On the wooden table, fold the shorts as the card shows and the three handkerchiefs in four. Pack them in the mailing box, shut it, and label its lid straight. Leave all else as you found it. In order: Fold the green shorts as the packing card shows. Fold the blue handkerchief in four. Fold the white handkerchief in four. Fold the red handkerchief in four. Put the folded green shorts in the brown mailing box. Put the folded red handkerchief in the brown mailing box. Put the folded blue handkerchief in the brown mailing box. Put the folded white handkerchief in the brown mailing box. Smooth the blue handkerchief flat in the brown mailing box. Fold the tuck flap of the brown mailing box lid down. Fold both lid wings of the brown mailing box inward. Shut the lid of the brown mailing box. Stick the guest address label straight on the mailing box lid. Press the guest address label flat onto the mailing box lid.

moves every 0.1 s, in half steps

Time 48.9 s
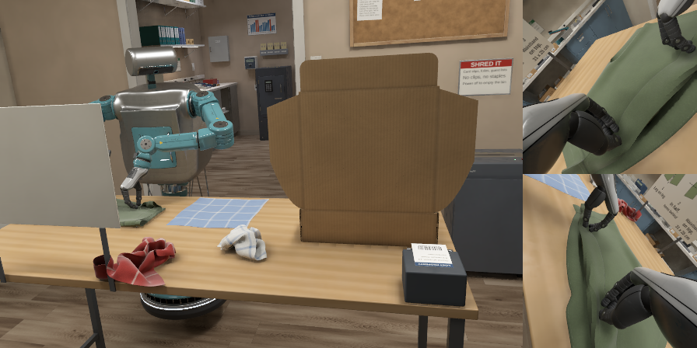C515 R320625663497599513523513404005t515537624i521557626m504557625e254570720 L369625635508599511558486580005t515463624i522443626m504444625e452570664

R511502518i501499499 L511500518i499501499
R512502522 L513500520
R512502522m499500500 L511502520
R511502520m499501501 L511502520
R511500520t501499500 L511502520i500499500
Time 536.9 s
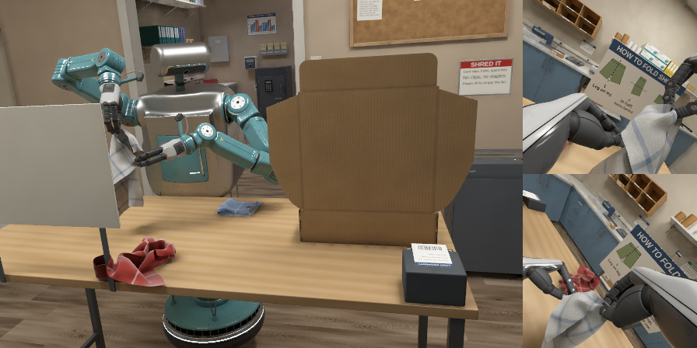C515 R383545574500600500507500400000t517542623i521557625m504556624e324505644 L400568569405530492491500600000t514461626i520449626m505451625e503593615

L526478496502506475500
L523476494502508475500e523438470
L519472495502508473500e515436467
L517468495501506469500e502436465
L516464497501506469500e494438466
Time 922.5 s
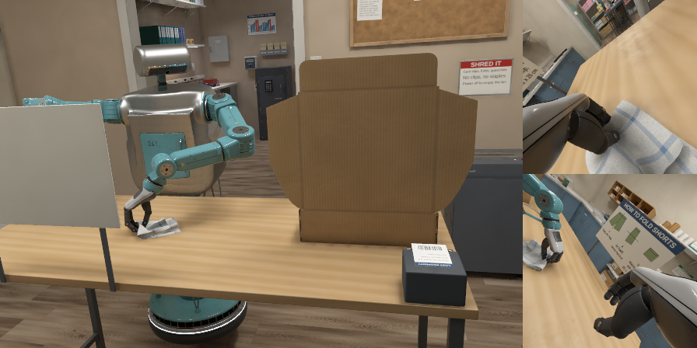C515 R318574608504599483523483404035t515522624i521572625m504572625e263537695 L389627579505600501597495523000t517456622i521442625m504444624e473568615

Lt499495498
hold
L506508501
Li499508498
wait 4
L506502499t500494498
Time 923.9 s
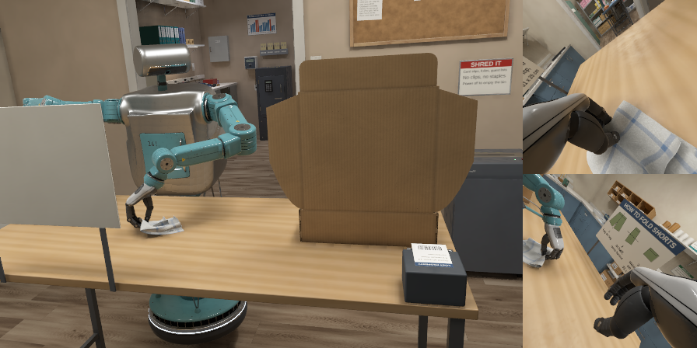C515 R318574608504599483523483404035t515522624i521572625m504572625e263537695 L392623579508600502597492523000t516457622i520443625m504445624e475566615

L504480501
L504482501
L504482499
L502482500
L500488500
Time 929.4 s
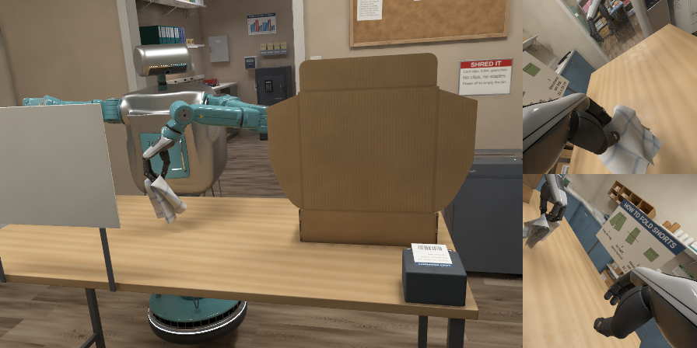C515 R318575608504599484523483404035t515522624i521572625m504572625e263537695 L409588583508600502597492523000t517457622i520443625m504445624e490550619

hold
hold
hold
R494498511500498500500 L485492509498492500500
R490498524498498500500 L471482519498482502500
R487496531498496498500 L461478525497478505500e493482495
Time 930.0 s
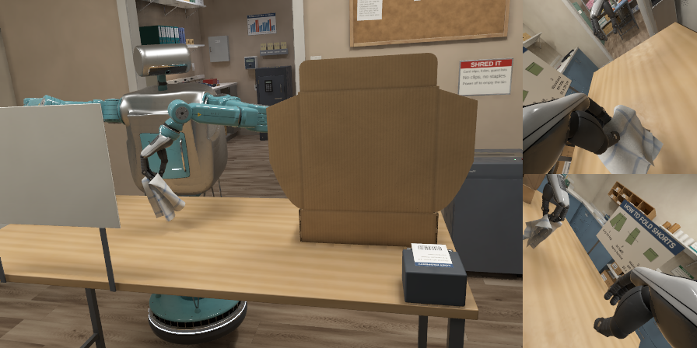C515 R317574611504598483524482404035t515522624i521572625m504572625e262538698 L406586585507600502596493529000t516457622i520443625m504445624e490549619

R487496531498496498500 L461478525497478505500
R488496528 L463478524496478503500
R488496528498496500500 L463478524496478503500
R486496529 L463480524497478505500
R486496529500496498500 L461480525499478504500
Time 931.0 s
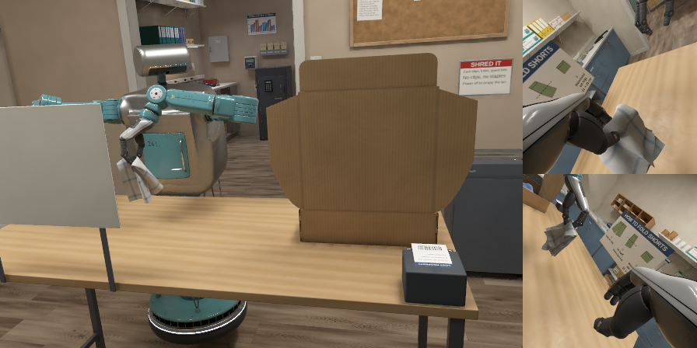C515 R310572626506598480529479407035t515522624i521572625m504572625e260542718 L386575597501600497576501565000t516457622i520443625m504445624e476541613

R486496529498496498500 L461478525497478505500
R486496529498496500500 L461478525496478503500e448472490
R486498529498496500500 L461480525496478503500e446468493
R488498528 L463478524496478503500
R488496526500496498500 L463480524497478505500
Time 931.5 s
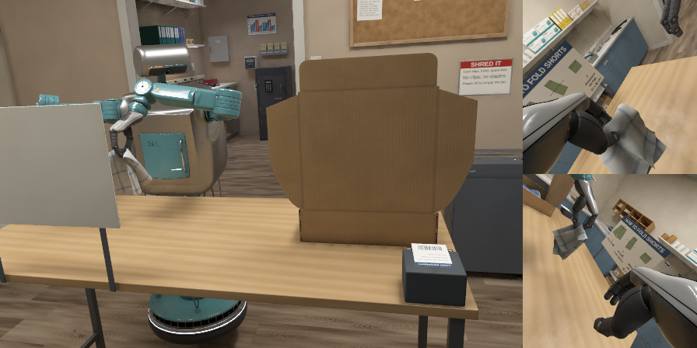C515 R307572634508597478533477408035t515522624i521572625m504572625e261545728 L375569604499600493561506579000t516457622i520443625m504445624e462534611

R486496527498496498500 L461478525497478505500
R486496529498496498500 L461480525496478503500
R487496531498496500500 L461480525496476503500
R486496529498496500500 L463480524496476503500
R488496528 L463478524496478503500e442460516
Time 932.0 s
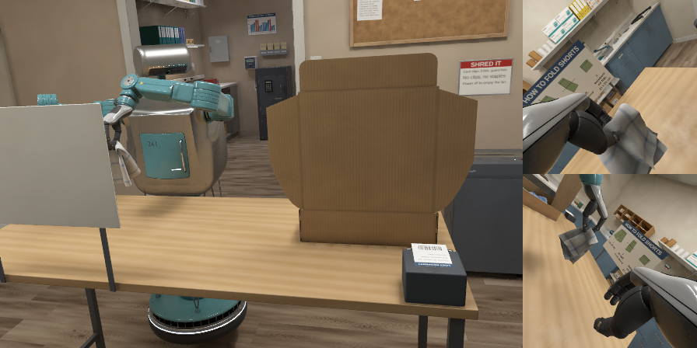C515 R303570641509597477536475410035t515522624i521572625m504572625e264548738 L365563610497599490542511590000t516457622i520443625m504445624e446528611

R488498528500496498500 L463478524496478503500e443446526
R486498529 L461478525497478505500e446446529
R486496527498496500500 L465480524499480504500e453448532
R492498515 L478488514498488502500
hold
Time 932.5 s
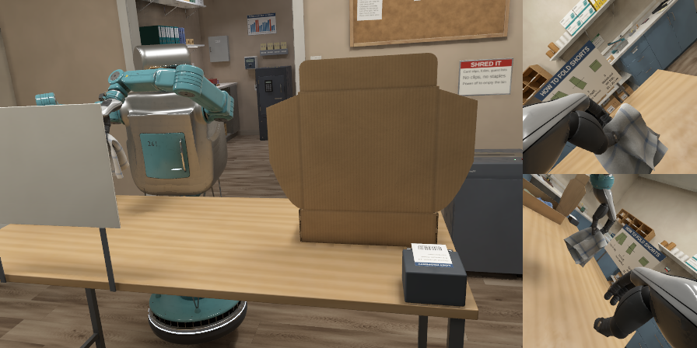C515 R300570648510596476538474411035t515522624i521572625m504572625e267551746 L356558616496599487526514596000t516457622i520443625m504445624e433515618

L500500500
R500500500 L500500500500500500500
hold
L500500500
hold
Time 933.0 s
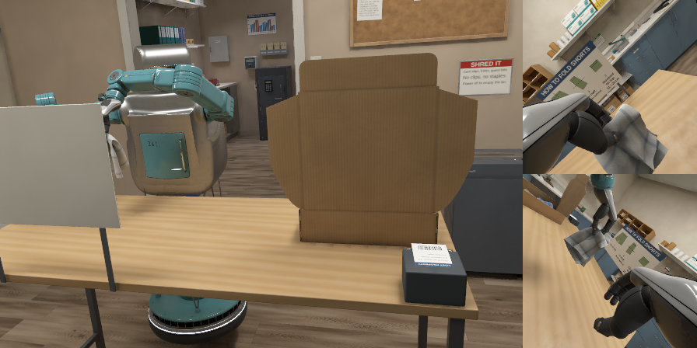C515 R300570648510597476538474411035t515522624i521572625m504572625e267551746 L356558616496599486525514596000t516457622i520443625m504445624e432515618

B500501500
B499505500
B498510500
B498516500
B497522500
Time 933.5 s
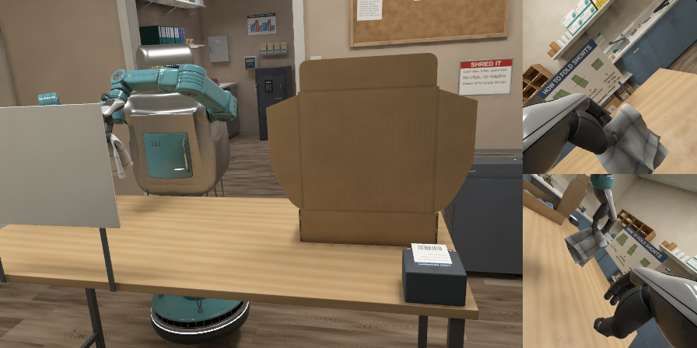C515 R304570647510597476538474411035t515522624i521572625m504572625e271551746 L360558615496599486525514596000t516457622i520443625m504445624e437515618

B496527500
B496532500
B495537500
B494542500
B494546501
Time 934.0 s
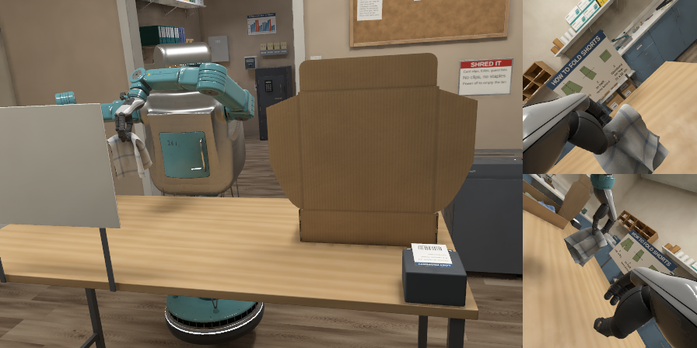C515 R323570645510597476538474411035t515522624i521572625m504572625e290551743 L379558613497599486525514596000t516457622i520443625m504445624e456515616

B493550501
B492553500
B492557500
B492561500
B491563500
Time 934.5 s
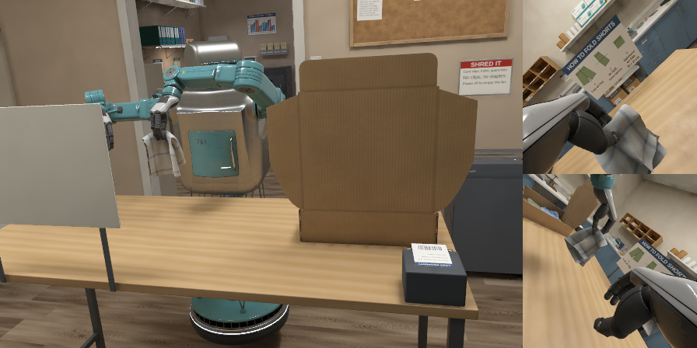C515 R354570641510597476539474412035t515522624i521572625m504572625e321551740 L411558609496599486525514596000t516457622i520443625m504445624e487515612

B491565500
B491568500
B490569500
B490570501
B490571501
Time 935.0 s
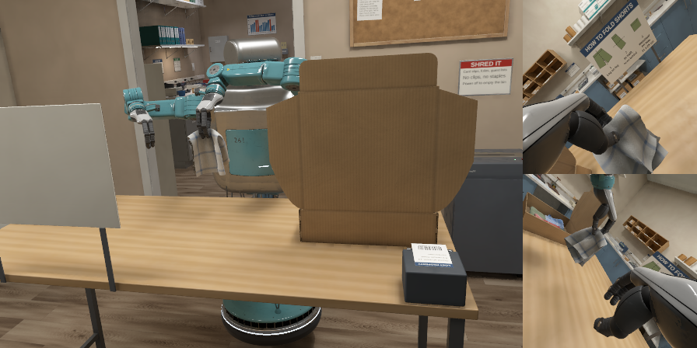C515 R393570637510597476539474412035t515522624i521572625m504572625e359551735 L449558605496599486525514596000t516457622i520443625m504445624e525515608

B490571500
B490571500
B490570500
B491569500
B491567500
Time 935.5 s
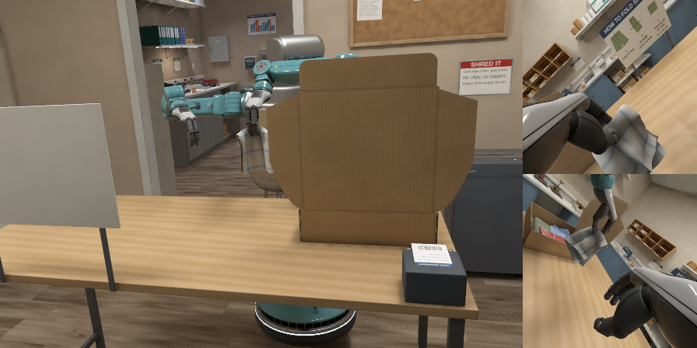C515 R433570633510597476539474412035t515522624i521572625m504572625e399551731 L489558601496599486525514596000t516457622i520443625m504445624e565515604

B491565500
B491563500
B491560501
B492557501
B493554500
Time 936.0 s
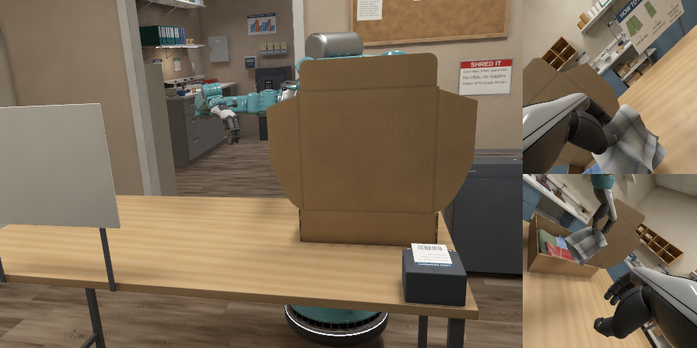C515 R465570629510597476539474412035t515522624i521572625m504572625e434551727 L521558597496599486525514596000t516457622i520443625m504445624e600515600

B493550500
B493545500
B494541500
B495536500
B496531500
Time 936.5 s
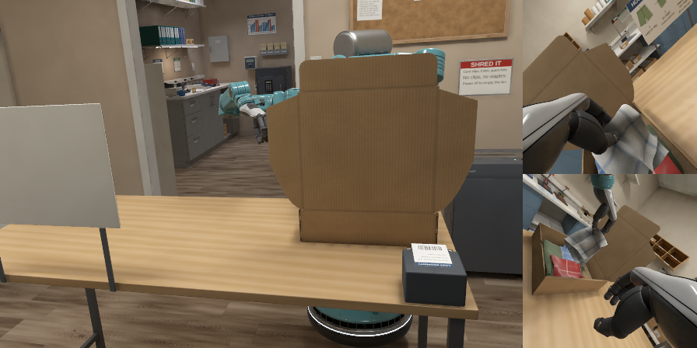C515 R491570626510597476539474412035t515522624i521572625m504572625e459551724 L547558595496599486525514596000t516457622i520443625m504445624e625515597

B497526500
B497521500
B498516500
B498510500
hold
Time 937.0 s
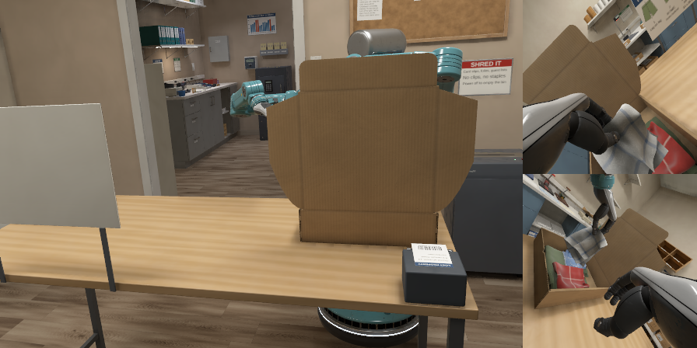C515 R504570625510597476539474412035t515522624i521572625m504572625e469551723 L560558593496599486525514596000t516457622i520443625m504445624e636515596

hold
hold
hold
hold
hold
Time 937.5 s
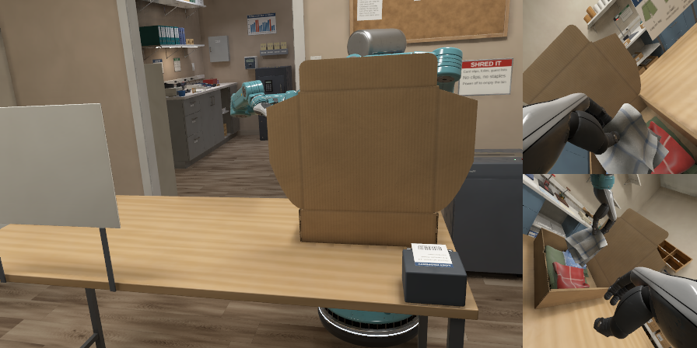C515 R503570625510597476539474412035t515522624i521572625m504572625e469551723 L560558593496599486525514596000t516457622i520443625m504445624e636515596

hold
hold
hold
hold
hold
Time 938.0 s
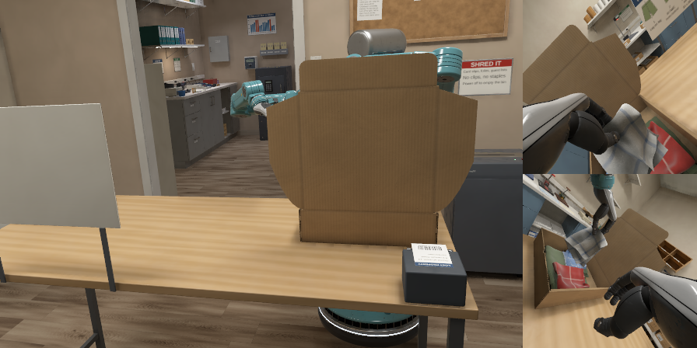C515 R503570625510597476539474412035t515522624i521572625m504572625e469551723 L560558593496599486525514596000t516457622i520443625m504445624e636515596

hold
hold
hold
hold
hold
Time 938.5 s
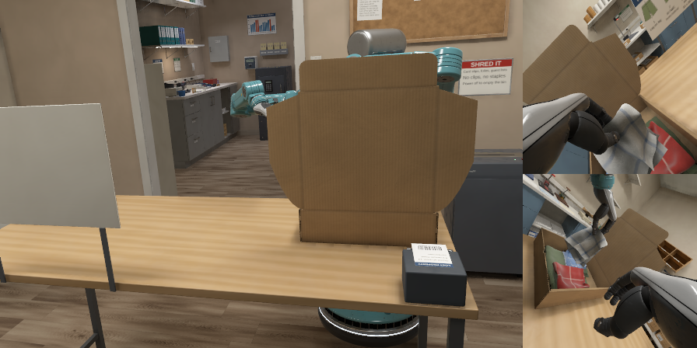C515 R503570625510597476539474412035t515522624i521572625m504572625e469551723 L560558593496599486525514596000t516457622i520443625m504445624e636515596

hold
hold
hold
hold
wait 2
L499522504
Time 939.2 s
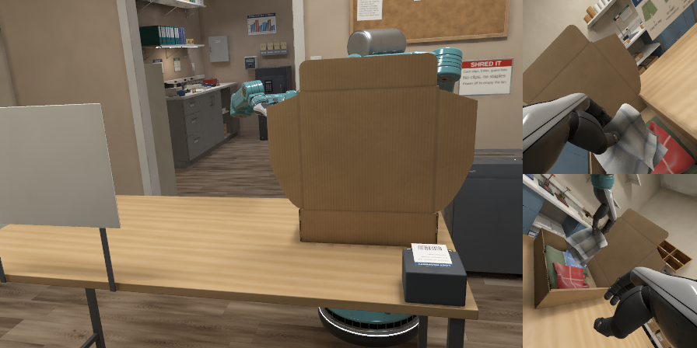C515 R503570625510597476539474412035t515522624i521572625m504572625e469551723 L560558593496599486525514596000t516457622i520443625m504445624e636515596

L498546511
L496558513
L496556513
L498556511
L498556511
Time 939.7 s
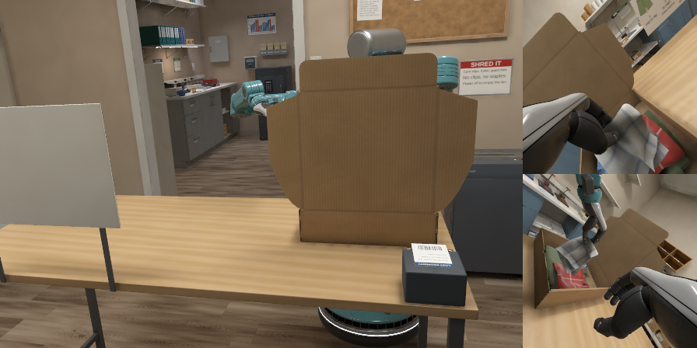C515 R503570625510597476539474412035t515522624i521572625m504572625e469551723 L559572596496599486525514596000t516457622i520443625m504445624e633522595

L496556513e482524499
L496552511e482520501
L496542501
L496530488
L497524482
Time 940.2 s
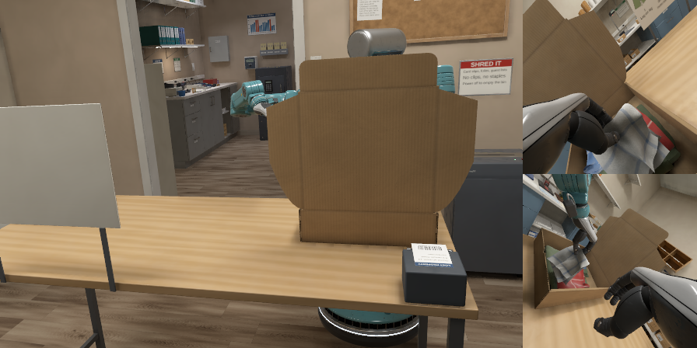C515 R503570625510597476539474412035t515522624i521572625m504572625e470551723 L558584597496599486525514596000t516457622i520443625m504445624e630528594

L497522480500498500500
L494520479
L494516475502500500500
L493514473
L493514473
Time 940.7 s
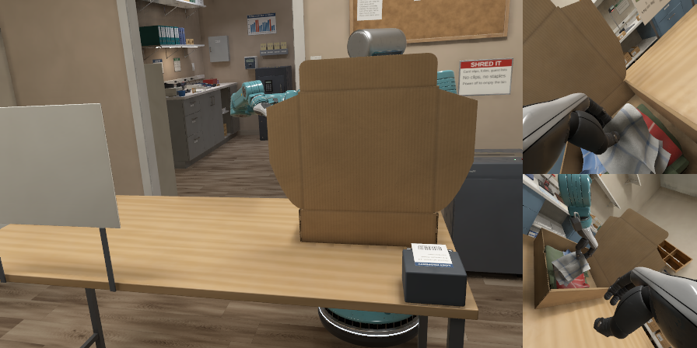C515 R503570625510597476539474412035t515522624i521572625m504572625e470551723 L556589591497599487524513596000t516457622i520443625m504445624e631531593

L493514473502500500500
L493512473
L493512473
L493514473502500500500e502506498
L493514471e504506497
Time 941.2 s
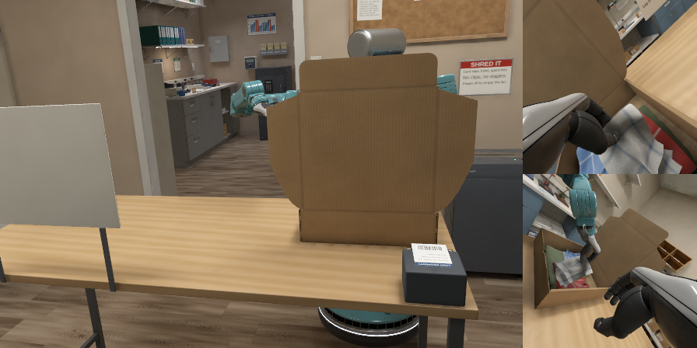C515 R503570625510597476539474412035t515522624i521572625m504572625e469551723 L555592584497599489524512596000t516457622i520443625m504445624e631534592

L493514473e504508497
L494516475502500500500e502512498
L494518477504500499500e500512498
L494518479506500499500e502512498
L495518481506500499500e502514498
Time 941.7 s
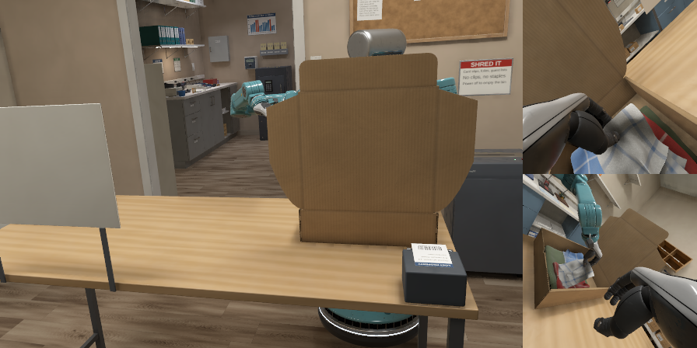C515 R503570625510597476539474412035t515522624i521572625m504572625e469551723 L553597577498600492524508597000t516457622i520443625m504445624e631537591

L494518479506500499500e498510500
L494518479504500499500e496510501
L494518479504500499500
L494520479506500499500
L494518479506500499500
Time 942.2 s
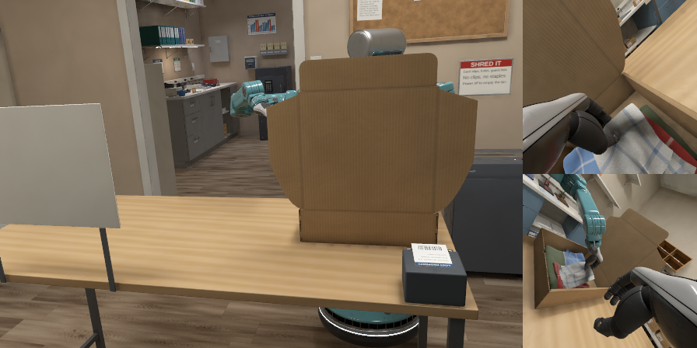C515 R503570625510597476539474412035t515522624i521572625m504572625e469551723 L552602571499600498524502597000t516457622i520443625m504445624e630540591

L495518481506500499500
L495516483506500499500
L495514485506500499500
L495512485506500499500
L495512485508500499500
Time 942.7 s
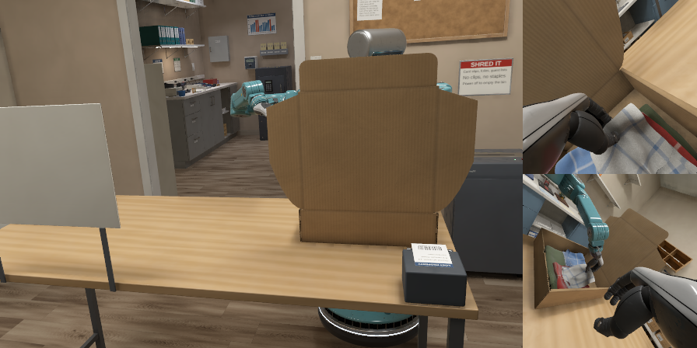C515 R503570625510597476539474412035t515522624i521572625m504572625e469551723 L551606567501600503524497597000t516457622i520443625m504445624e629544592

L495512485508500499500
L495514483506500499500
L495514485506500499500e490524502
L497514484508500499500e490528502
L497512484508500499500e490524504
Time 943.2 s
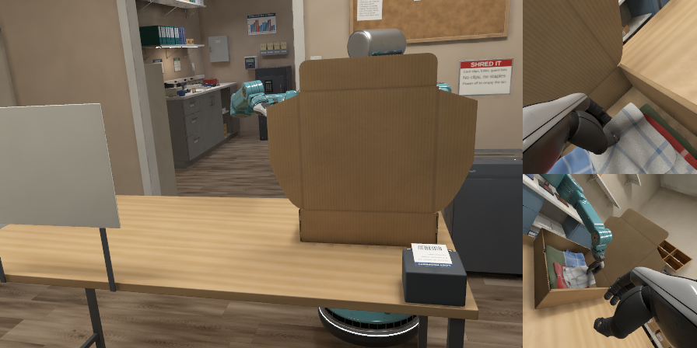C515 R503570625510597476539474412035t515522624i521572625m504572625e469551723 L549610563502599511524489596000t516457622i520443625m504445624e627549592

L497512484508500499500e489522506
L495514485506500499500e487522506
L496514487506500499500e487518506
L499508492e488512502
L499502496
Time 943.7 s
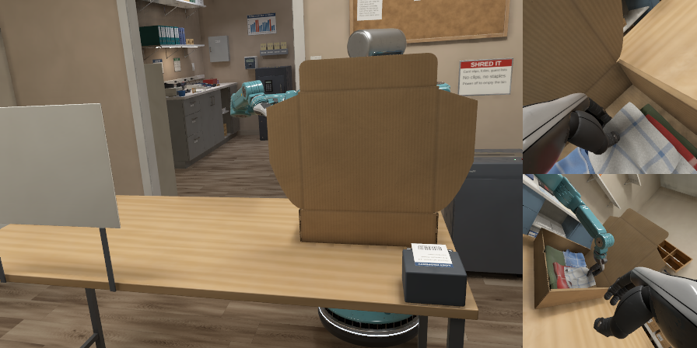C515 R503570625510597476539474412035t515522624i521572625m504572625e469551723 L549613560504599517524483596000t516457622i520443625m504445624e624554594

L500500500500500500500
L500500500
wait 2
L500506498502500498500
L499510494504500497500
L499514494504500499500
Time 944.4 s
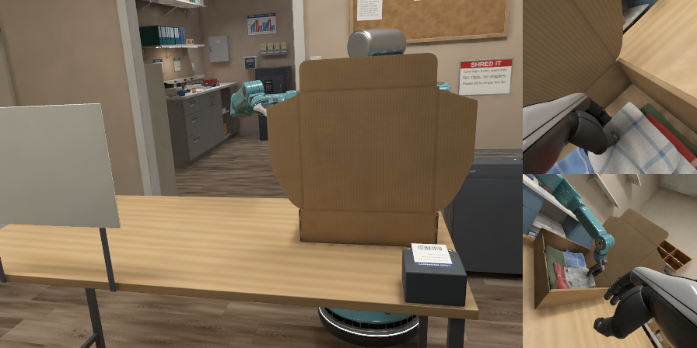C515 R503570625510597476539474412035t515522624i521572625m504572625e469551723 L549614559505598518524481595000t516457622i520443625m504445624e623554595

L499512496504500499500
L500508498
hold
hold
hold
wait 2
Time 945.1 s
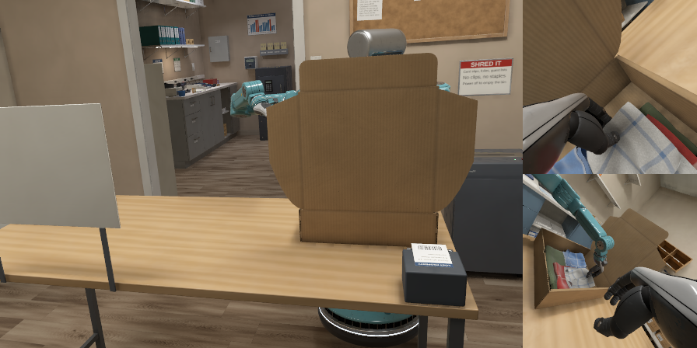C515 R503570625510597476539474412035t515522624i521572625m504572625e469551723 L548616559505598520524480595000t516457622i520443625m504445624e622555595

L501498504t500495498
L501498508t499500500i500503499m500498501
L504498510t499511502i501495500m500491502
L503498508t499510502i501496500m500494501
Lt500515502i501490501m500491501
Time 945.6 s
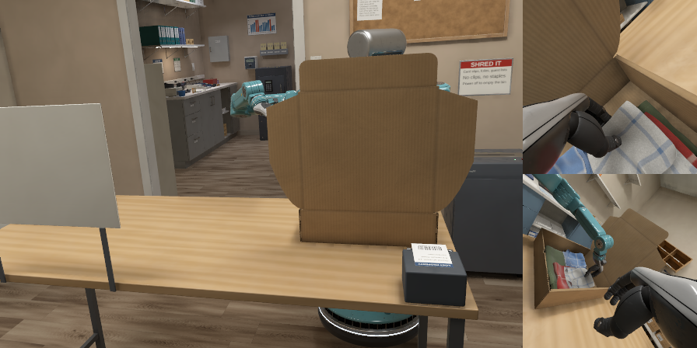C515 R503570625510597476539474412035t515522624i521572625m504572625e469551723 L549615561505598520524480595012t515466624i521439625m504439625e623555594

L500498498t500505501i500497500m500498500
L499496492t500508500i500493500m500494500
L498496490t500502500i500499500m500498500
L498496488t500507500i500493500m500493500
L496496488t500502500i500498500m500498500
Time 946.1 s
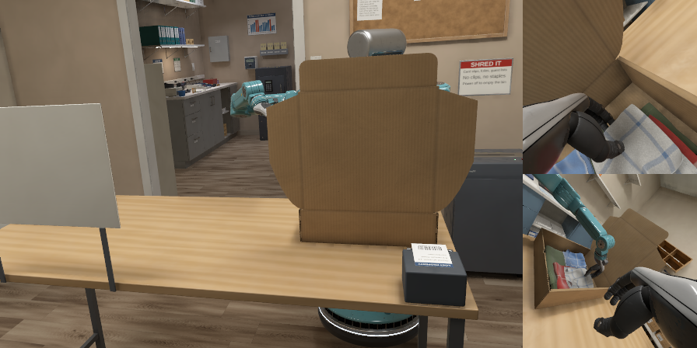C515 R503570625510597476539474412035t515522624i521572625m504572625e469551723 L549614558505598520524480595028t515475624i521432625m504431625e622555595

L496490490t500507500i500493500m500493500
L499482492t500502500i500498500m500498500
L499478494t500506500i500495500m500494500
L499478494
L500472498
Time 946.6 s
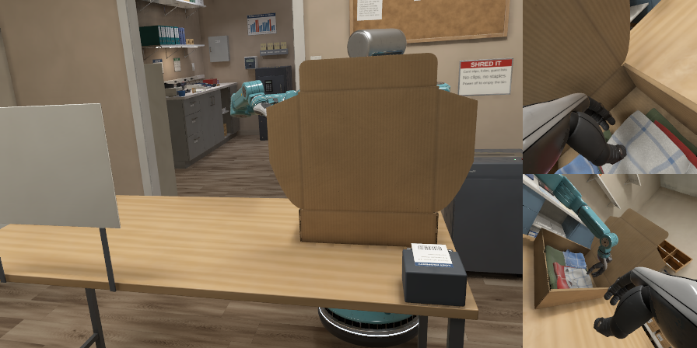C515 R503570625510597476539474412035t515522624i521572625m504572625e469551723 L548610556505598520524480595040t515481624i521426625m504425625e621553595

L500464502
L501460504
L501460504
L500460502
L501464504
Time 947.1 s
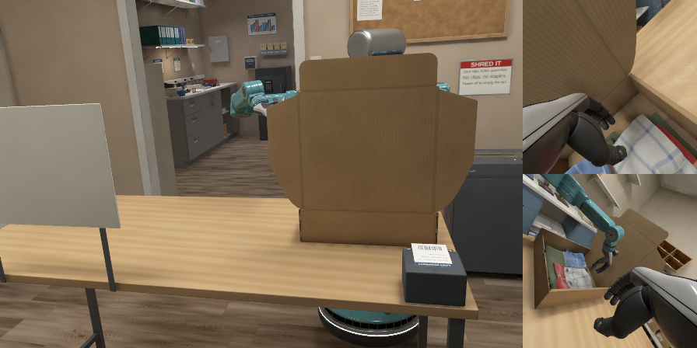C515 R503570625510597476539474412035t515522624i521572625m504572625e469551723 L548599557505598520524480595042t515482624i521425625m504424625e622548595

L500478502e502482500
hold
hold
hold
L497510521494500501500t500501500i500498500m500499500
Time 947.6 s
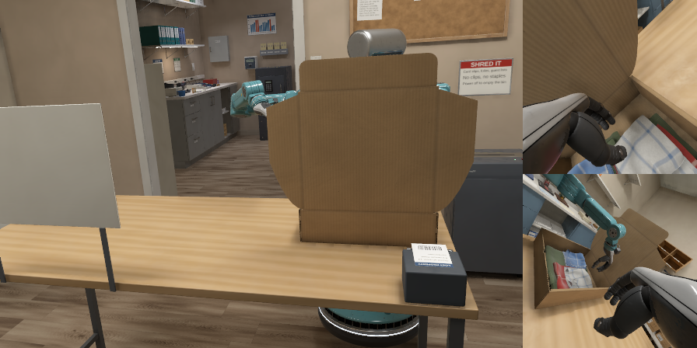C515 R503570625510597476539474412035t515522624i521572625m504572625e469551723 L548597558505598519524480595042t515482624i521425625m504424625e622546595

L496522539490500504500t500503500i500497500m500498500
L496528549488500504500
L494530550487500504500i500498500m500498500
L494530550486500502500t500502500i500498500
L496530549486500502500t500502500i500498500m500498500e502528500
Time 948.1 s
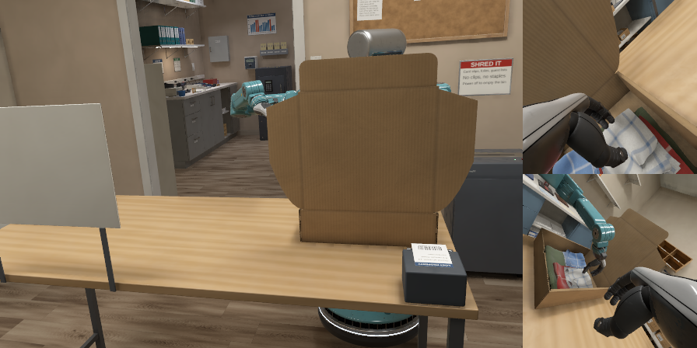C515 R503570625510597476539474412035t515522624i521572625m504572625e469551723 L547605570502600507524493597048t515485624i522422625m504422625e626549593

L494528550487500504500t500502500i500498500m500498500e498532502
L495528545488500504500e497536505
L496530527492500501500e495540507
L498534511
L500536500
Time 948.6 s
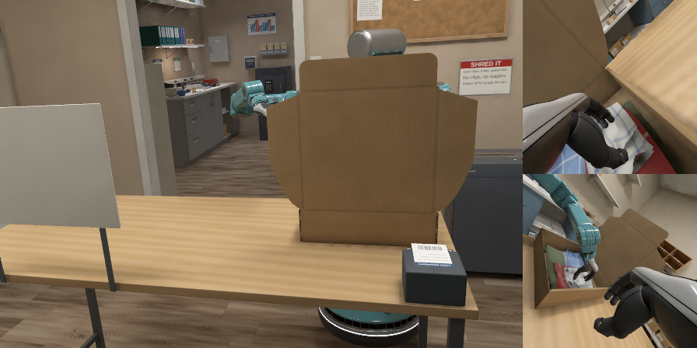C515 R503570625510597476539474412035t515522624i521572625m504572625e469551723 L546612577500600499524501597051t515486624i522420625m504420625e625558594

L500534500e501528506
L500522500e501524506
hold
hold
hold
L500504500
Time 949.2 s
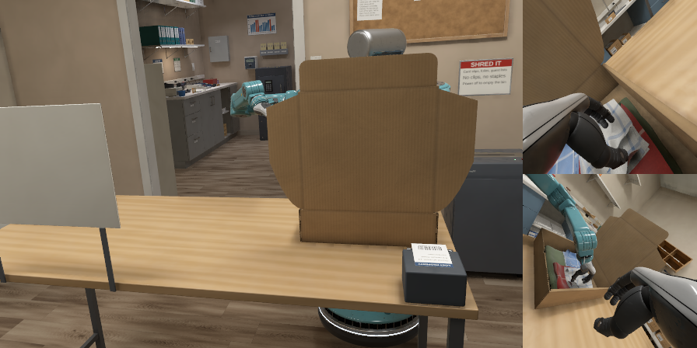C515 R503570625510597476539474412035t515522624i521572625m504572625e469551723 L546617577500600500524501597051t515486624i522420625m504420625e625562595

L500510500
L500512500
L500512500
L500512500
L500512500e503518504
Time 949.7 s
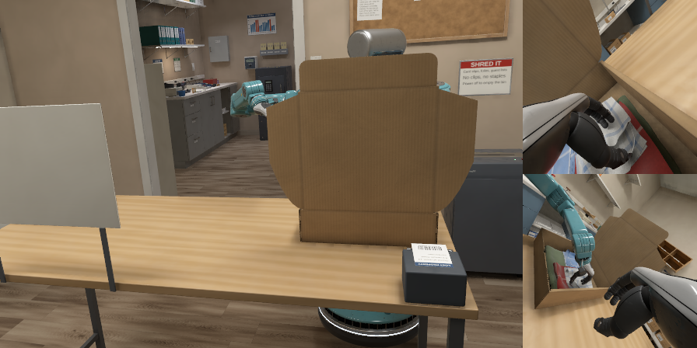C515 R503570625510597476539474412035t515522624i521572625m504572625e469551723 L546620577500600500524501597051t515486624i522420625m504420625e625564595

Le502514502
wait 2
L500500500
hold
Lt501497500i500502500m501501500
L500500502t501493500i499504500m501502500
L501500504t500499500i499500500m500501500
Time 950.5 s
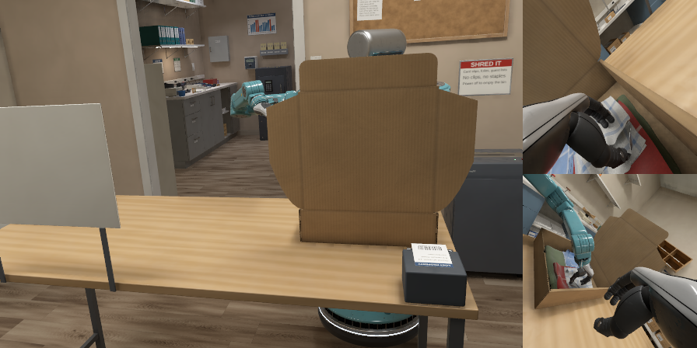C515 R503570625510597476539474412035t515522624i521572625m504572625e469551723 L546621578500600500524501597048t515484624i521422625m504421625e625566596

L501500506t500495500i500503500m500502500
Lt500491499i500506499m500504499
L503500504t501487498i500509499m500505499
L503500504t501488498i500508499m500506499
L501500504t501491498i500507499m500505499
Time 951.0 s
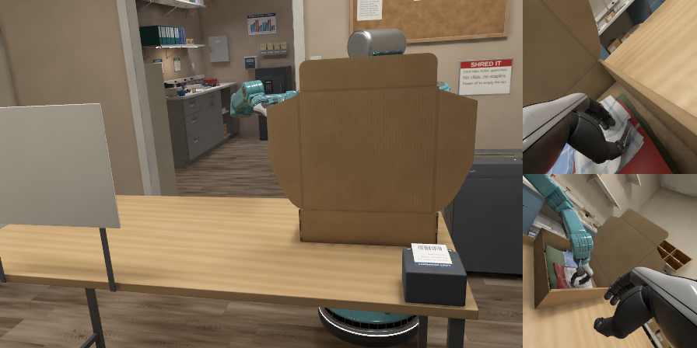C515 R503570625510597476539474412035t515522624i521572625m504572625e469551723 L546621579500600499524501597031t516473623i521429624m504425624e626566596

L501500504t500494499m500505500
L501500506t500497500i500504500m500504500
Lt499501501i500501501
Lt499503501
Lm500501500
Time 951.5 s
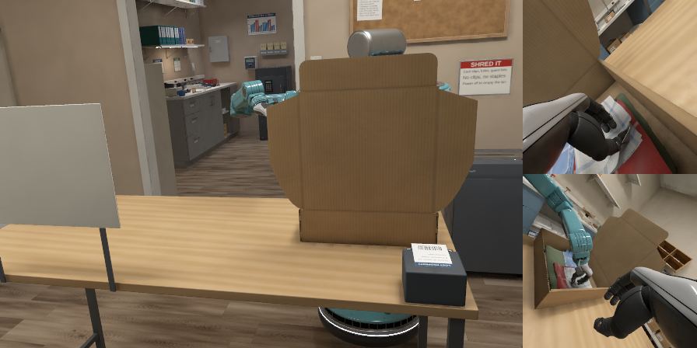C515 R503570625510597476539474412035t515522624i521572625m504572625e469551723 L546621579500600499524501597020t516468623i521435625m504431624e626566596

Lt500503501i500499500m500501501
hold
Lt500502501
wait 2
Lt500501500
L500500500502500500500
L500496500513500496500t500501500i500499500
L500494498523500494500t500504500i500497500m500498500
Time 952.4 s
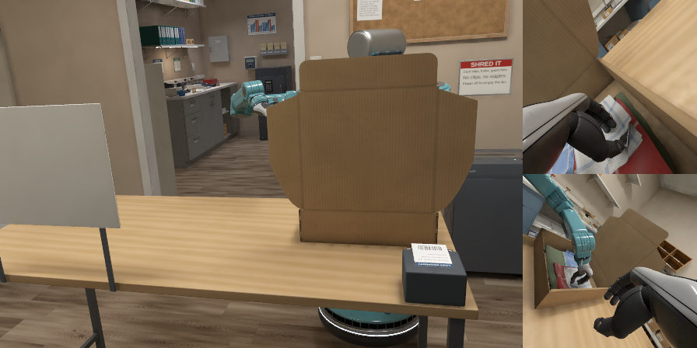C515 R503570625510597476539474412035t515522624i521572625m504572625e469551723 L546620580502600506524494597024t515472624i521433625m504432625e625566596

L500494500527502493500t500505501i500496501m500497500
L500494502525502494500t500505501i500496501m500497500
L501494508519500495500t500506500i500494500m500495500
L504496512512500496500t500503500i500497500m500498500
L504498513506500499500t500505500i500495500m500495500
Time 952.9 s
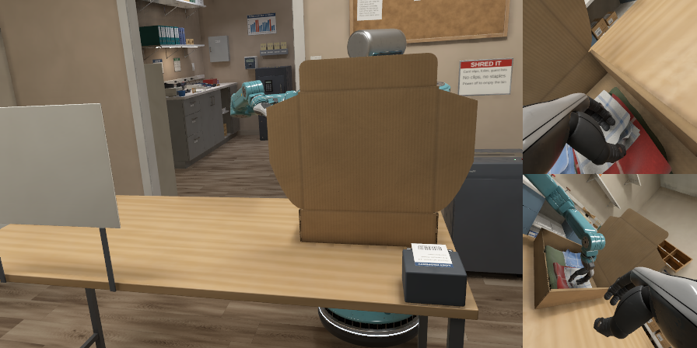C515 R503570625510597476539474412035t515522624i521572625m504572625e469551723 L547619582506597523524476594037t515479624i521427625m504427625e624565596

L504498513t500504500
L502496510
L501492506
L500484502
L500480500
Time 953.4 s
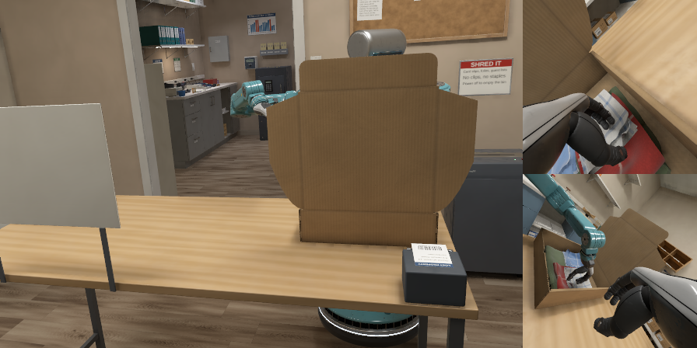C515 R503570625510597476539474412035t515522624i521572625m504572625e469551723 L547616584506597524524476594044t515483624i521424625m504424625e625565596

L500486500
L500494500
hold
hold
L500498498
L502488486496500501500
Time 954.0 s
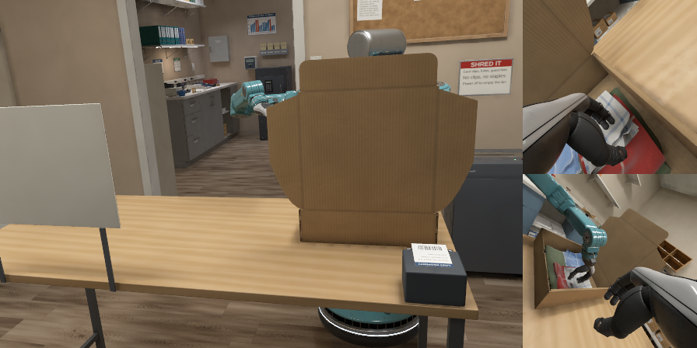C515 R503570625510597476539474412035t515522624i521572625m504572625e469551723 L547615584506597524524476594044t515483624i521424625m504424625e625564595

L503476471492500501500
L504470463490500502500e507474493
L506468463490500504500
L515468467492500503500
L523470470494500501500
